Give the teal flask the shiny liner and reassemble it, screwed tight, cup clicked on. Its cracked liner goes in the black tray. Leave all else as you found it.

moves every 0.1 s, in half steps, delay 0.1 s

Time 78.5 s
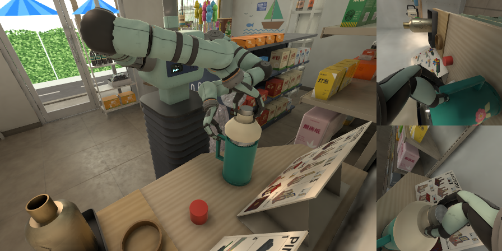C532 R547572372500600500598500482044t513509605i518565605m503565605e456509355 L529604386556570456562500579012t512475604i518451605m504450605e586560453

R502500502
R504502502
R502504502
R500508502
R498508502 Lt507461479
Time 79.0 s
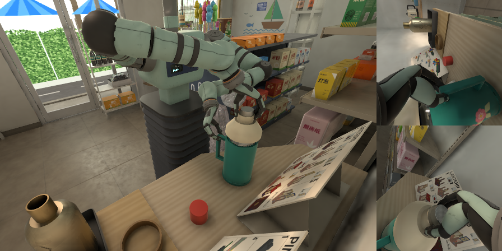C532 R548573372500600501598500482044t513509605i518565605m503565605e456510355 L529604386556570456562500579012t512475604i518451605m504450605e586560453

R498508502
R500508502
R500508504
R498508504
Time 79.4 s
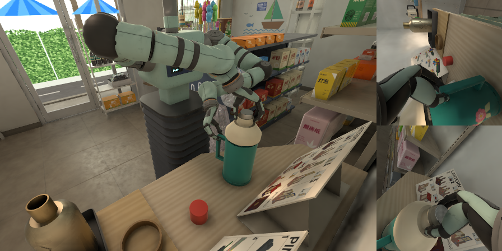C532 R548576371500600501598500482044t513509605i518565605m503565605e457511355 L529604386556570456562500579012t513475604i518451605m504450605e586560453

R498508502
R500508502
R500508502
R500504502
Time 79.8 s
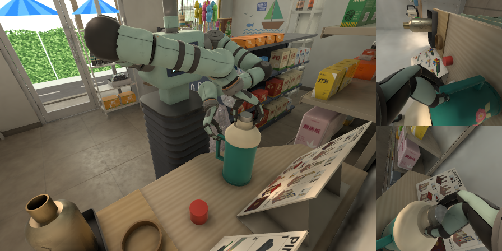C532 R548578372500600501598500482044t513509605i518565605m503565605e457512355 L529604386556570456562500579012t513475604i518451605m504450605e586560453

R500500502
hold
hold
R500500500498512500500
